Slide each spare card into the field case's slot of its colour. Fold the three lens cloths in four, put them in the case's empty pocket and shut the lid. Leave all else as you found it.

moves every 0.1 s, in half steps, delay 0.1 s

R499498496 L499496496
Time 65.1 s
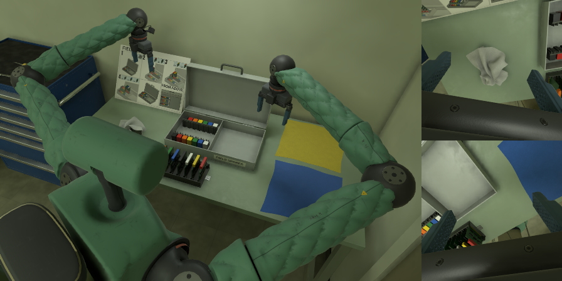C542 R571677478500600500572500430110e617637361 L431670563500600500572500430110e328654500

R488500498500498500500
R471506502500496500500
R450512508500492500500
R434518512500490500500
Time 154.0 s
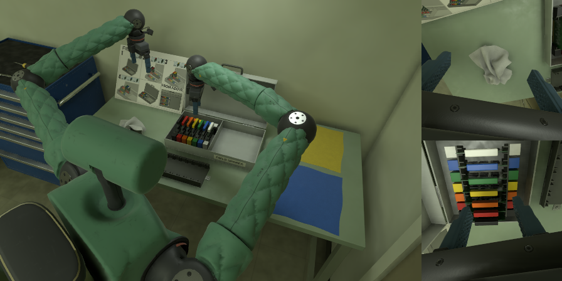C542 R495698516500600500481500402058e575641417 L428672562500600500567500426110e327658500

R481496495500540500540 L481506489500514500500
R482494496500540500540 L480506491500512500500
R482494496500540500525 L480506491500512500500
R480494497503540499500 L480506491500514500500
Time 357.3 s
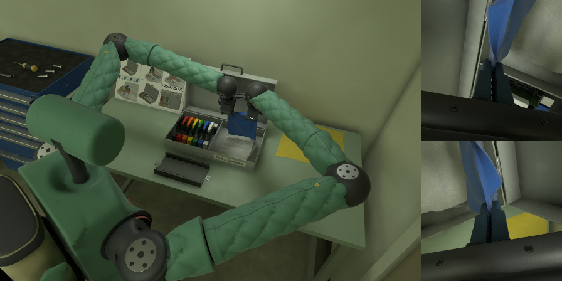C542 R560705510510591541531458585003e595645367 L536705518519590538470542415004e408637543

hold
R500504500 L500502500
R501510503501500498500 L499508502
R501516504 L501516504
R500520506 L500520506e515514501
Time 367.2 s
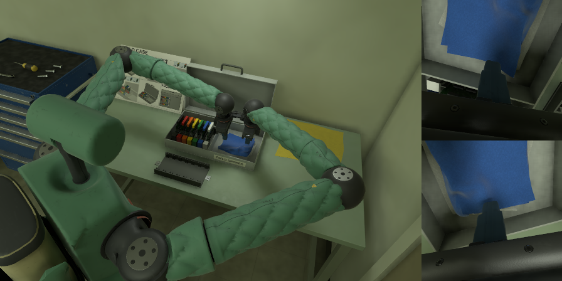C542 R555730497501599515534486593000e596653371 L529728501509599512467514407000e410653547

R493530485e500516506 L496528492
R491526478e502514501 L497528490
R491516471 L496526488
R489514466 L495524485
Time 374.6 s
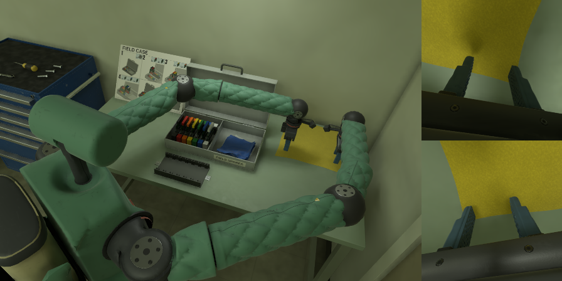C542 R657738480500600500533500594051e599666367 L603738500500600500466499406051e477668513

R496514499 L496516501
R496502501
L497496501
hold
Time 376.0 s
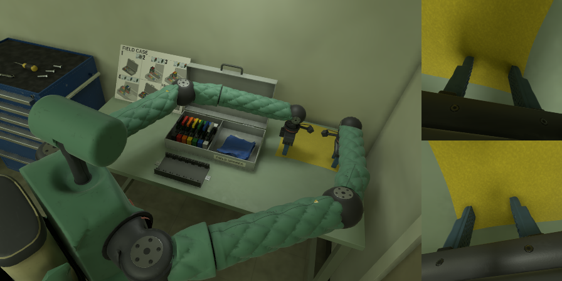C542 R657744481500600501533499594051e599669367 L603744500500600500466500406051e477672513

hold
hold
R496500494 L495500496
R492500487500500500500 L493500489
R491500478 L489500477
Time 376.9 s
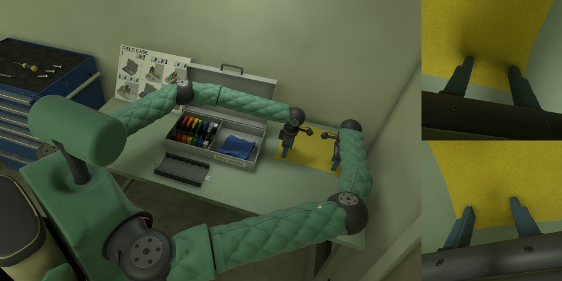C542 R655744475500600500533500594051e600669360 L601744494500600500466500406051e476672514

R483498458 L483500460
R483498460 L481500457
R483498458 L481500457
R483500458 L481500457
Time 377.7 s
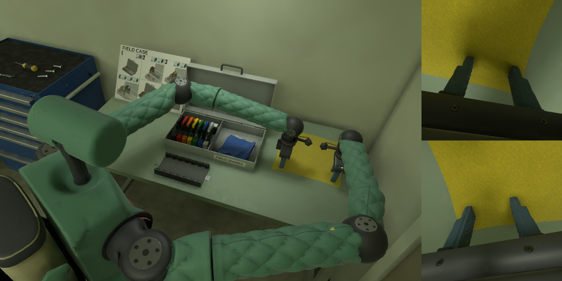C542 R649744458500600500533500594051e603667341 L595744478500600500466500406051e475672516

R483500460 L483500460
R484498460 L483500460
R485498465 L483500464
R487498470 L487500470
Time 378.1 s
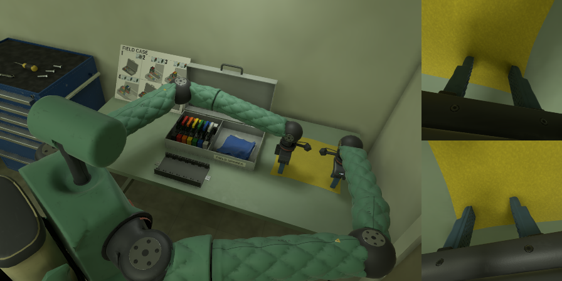C542 R646744450500600500533500594051e604667332 L592744470500600500466500406051e475672516

R489500477 L489500477
R493500485 L491500484
hold
hold
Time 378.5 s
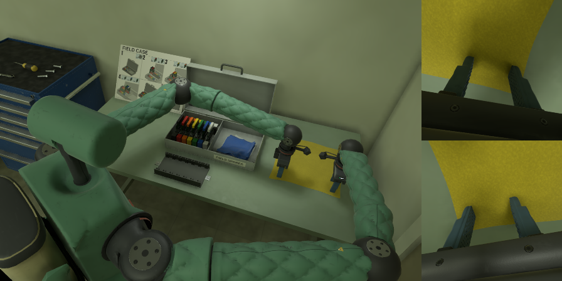C542 R644744445500600500533500594051e604667326 L590744465500600500466500406051e475672515

hold
R497488501500502500500 L497490501
R499478502 L497478501
R502464507 L499464508
R503458514 L499460515
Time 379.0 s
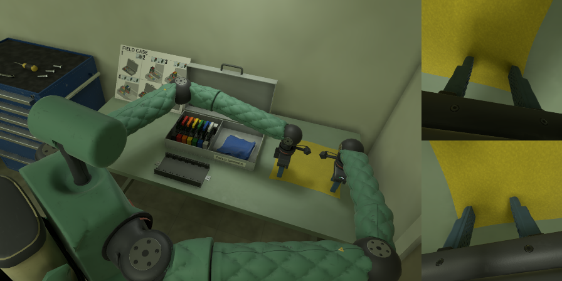C542 R644743445500600500534500594051e604666326 L591743465500600500466500406051e475671516

R512464526 L502468529e509496493
R521476537 L507478541e509500493
R526488541 L511488551e509506493
R525494543500502500500 L511494551
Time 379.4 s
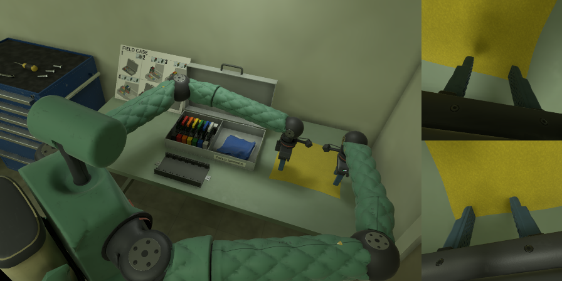C542 R647737450500600500534500594051e603664331 L592737470500600500466500406051e474668516

R526496541 L511496551
R525496543 L512496549
R525500543 L510500548
R524506540 L509506546500502500500
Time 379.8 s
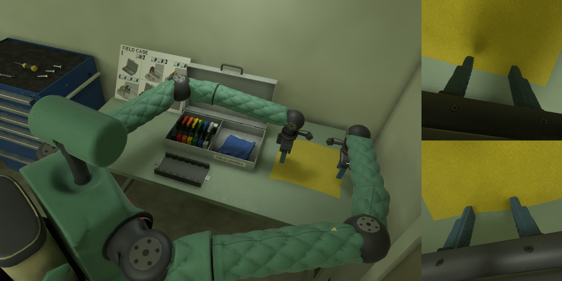C542 R653737459499600500535500594051e603665342 L595736481500600500466499406051e473669517

R516514531 L506516536
R512522521501502498500 L505526523e518522485
R505524508 L500524511e515520486
R501518503e496520535 L499518504e515524486
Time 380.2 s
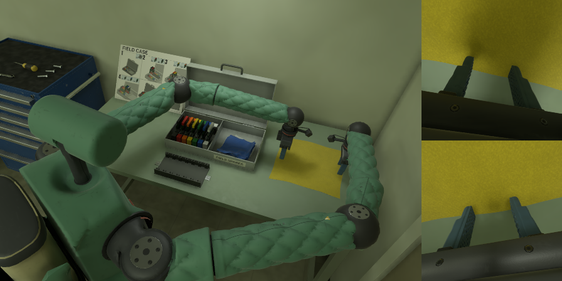C542 R658740466500600500536500593051e602668351 L597740489499600499465499406051e473671517

R497508501
hold
L496496501
R496496499
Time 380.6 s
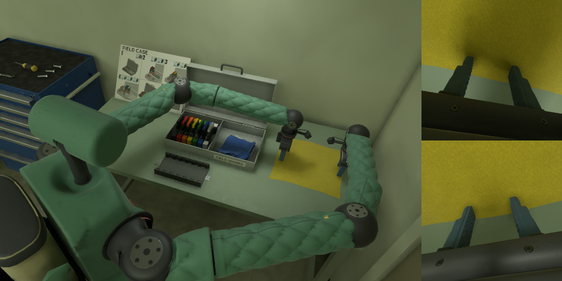C542 R658743467500600500536500593051e602668352 L597743489499600499465499406051e473672517

hold
R498498499 L498500499
R498500499 L498502499
R496502499 L498504499
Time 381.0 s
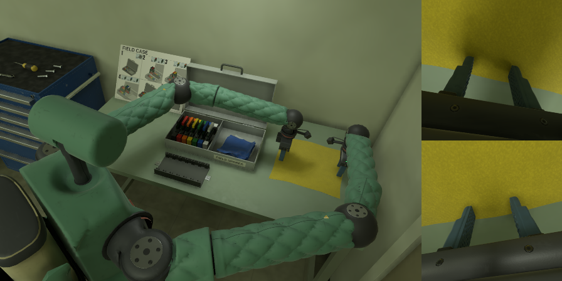C542 R658743466500600500536500593051e602668352 L597743489500600500465499406051e473672517

R496504499 L497504501
R496502501 L496504501
R496502501 L496502501
R497504501 L496504499
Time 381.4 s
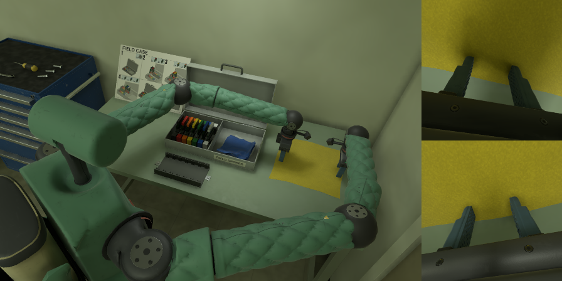C542 R658744466500600500536500593051e602669352 L597744489500600500465499406051e473673517

L498504499
L498504499500500500500
hold
hold
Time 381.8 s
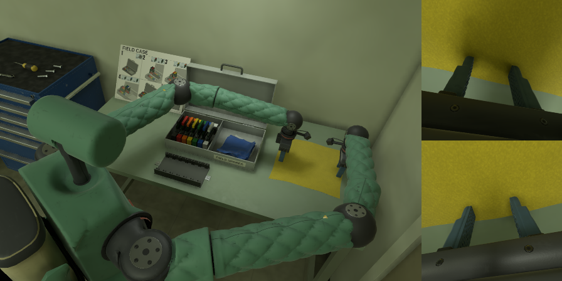C542 R658744466500600500536500593051e602669353 L597744489500600500465500406051e474673517

R498502499500500500490 L498504499500500500490
R498502499500500500490 L497504501500500500490
R498502499500500500490 L497504501500500500490
R496504499500500500490 L497502501498500499490
R496502499500500500490 L496502499498500499490
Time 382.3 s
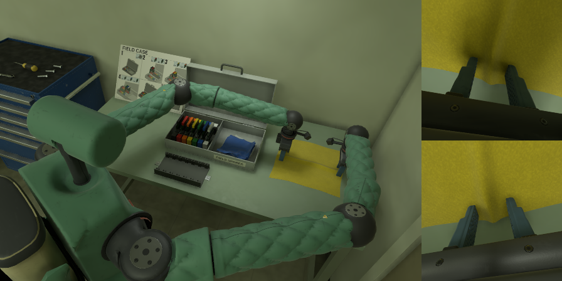C542 R658744467500600500536500593036e602669353 L597744489499600500465500406033e474673516

R496502499500500500490 L496502499500500500490
R498502499500500500490 L496504499500500500490
R497502497500500500490 L496504499500500500490
R497502497500500500490 L496502501500500500490
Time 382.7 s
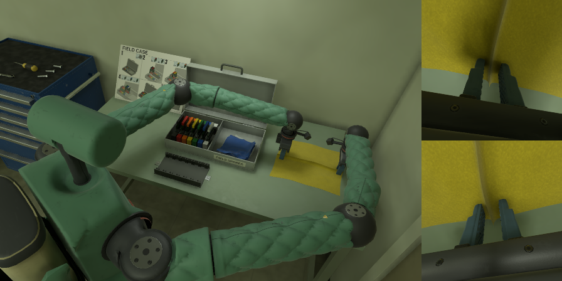C542 R658744467500600500536500593016e602669353 L597744489500600500465500406014e474673517

R498502499500500500492 L496502499500500500493
R498502499500500500494 L497502501500500500494
L497504501498500499495
hold
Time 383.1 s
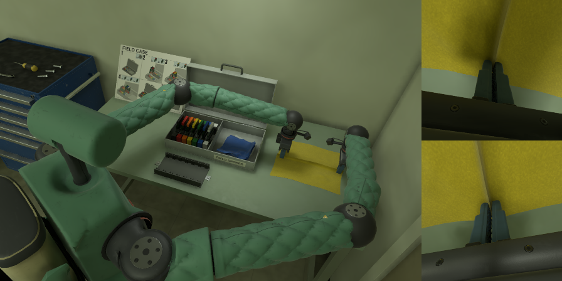C542 R658744466500600500535500594004e602669353 L597744489500600500465500406002e474673517

R498502499500500500495
hold
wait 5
R496492499 L496492499
R496480499 L496482499503500499500
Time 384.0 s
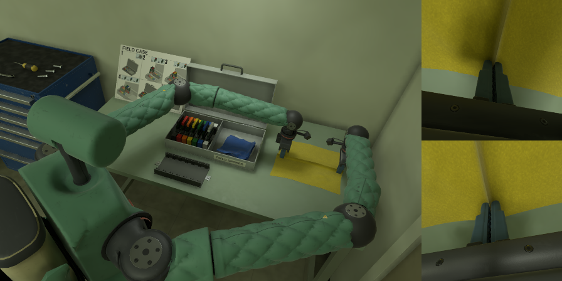C542 R658744466500600500535500594002e602669353 L597744489500600500465499406002e474674517

R496464499 L496466499
R496452499 L496452499
R494444498 L494444498
R494444498 L494446498e515484486
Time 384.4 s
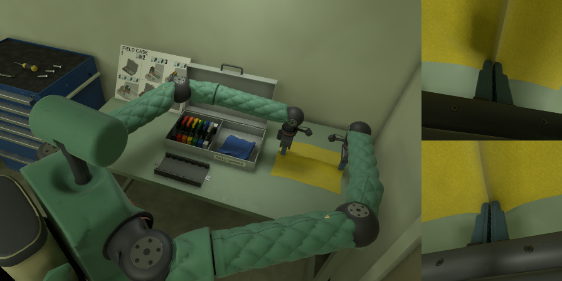C542 R658738466500600500535500594002e602667352 L597738489500600501465501406002e473671517

R498444499 L496446499e514480486
R498446499 L498446499
R496448499 L498446499
R498442499 L498444499
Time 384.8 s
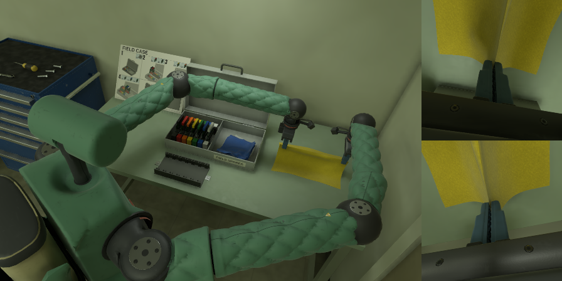C542 R658727466500600500535500594002e602662351 L597727489500600501465501406002e472665517

R498442499 L496442499
R496442499 L494444498
R494444500 L494446498500498500500e512482485
R494446500500498500500 L491448495500496500500
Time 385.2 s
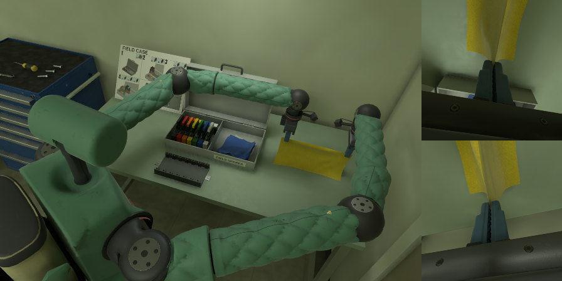C542 R658716466500600500535500594002e601658351 L597716489500600501465501406002e472660517

R490450503500492500500 L485448488500492500500
R485456505498488499500 L477456481500488500500
R480466510498484499500 L468466476500484500500
R474474512500480500500 L464476470498480499500
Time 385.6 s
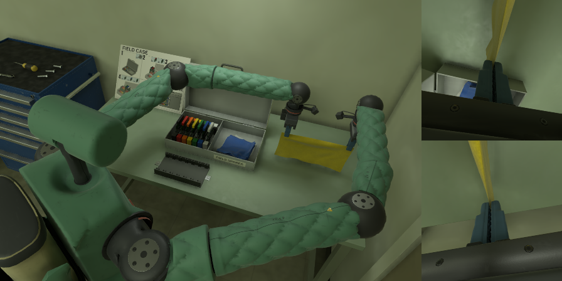C542 R656707467500600500530500595002e600654352 L594707486500600501471501404002e470654517

R472484513500478500500 L463486468497480501500
R472490513500478500500 L463492466499478502500e495500502
R472496513500478500500 L463494466500478500500e497494501
R470498513500478500500 L463496466500478500500
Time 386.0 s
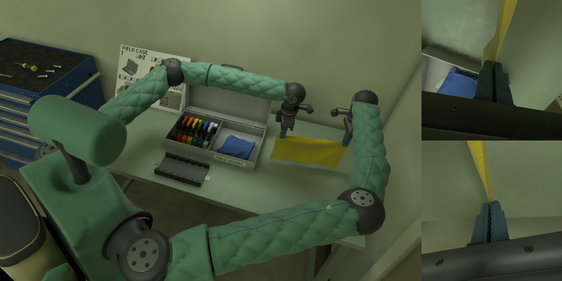C542 R651705470500600500515500599002e600652353 L587705479500600500486500401002e467652519

R467496514500478500500 L465496466500478500500
R467496514500480500500e495504526 L468498465500480500500
R467496514500478500500 L468498465500478500500
R467496514500478500500 L468498465500478500500
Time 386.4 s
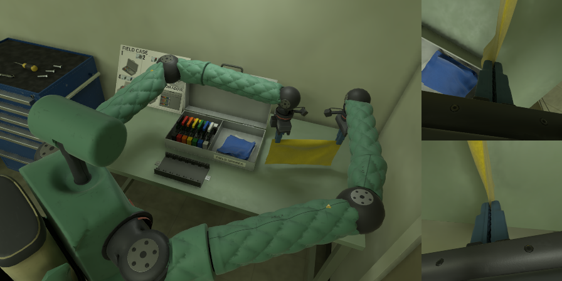C542 R645705473500600500500500600002e600652353 L580705472500600501501501400002e463649521

R467496516500478500500 L468496465498478499500
R465496515500478500500 L470496466498478499500
R463496514500478500500 L471496468499480502500e503500497
R461496514500478500500 L472498466499480502500e506496494
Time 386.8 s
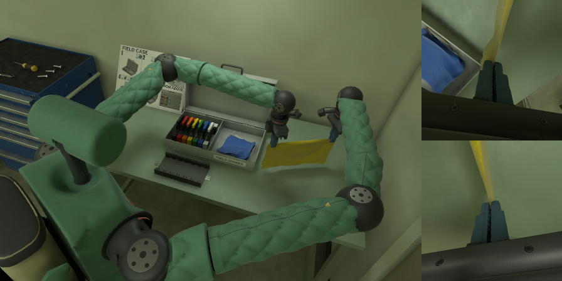C542 R639705476500600500484500599002e599651354 L575705466500600500517500401002e461648523

R461496514500480500500 L474496465500478500500
R461496514500480500500 L475496468500478500500
R464498512500480500500 L477496470500482500500
R469496510502482501500 L480498474500484500500
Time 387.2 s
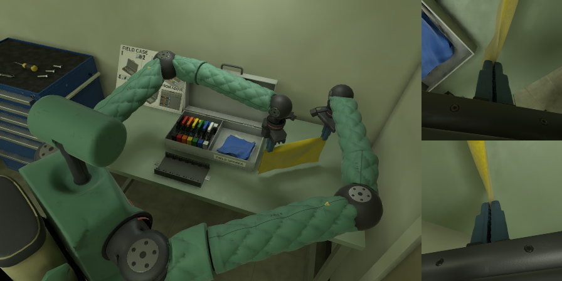C542 R632705479500600500469500595002e599651355 L570705459500600501531501405002e460645522

R474496508502488501500 L484498479498486499500
R480496503500490500500 L488496485498490499500
L492496493500494500500
R493496502
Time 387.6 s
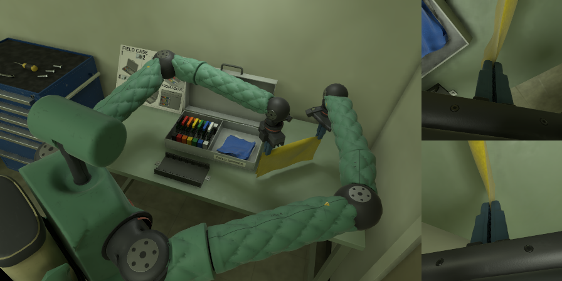C542 R627705480500600500461500592002e599652356 L567705455500600500539500408002e460645522

L496498499
hold
hold
hold
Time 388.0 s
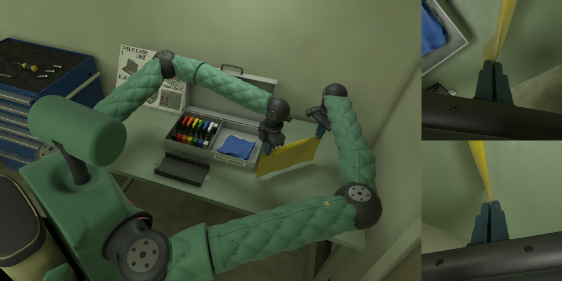C542 R627705480500600500461500592002e599652356 L567705455500600500539500408002e460644522

hold
hold
hold
hold
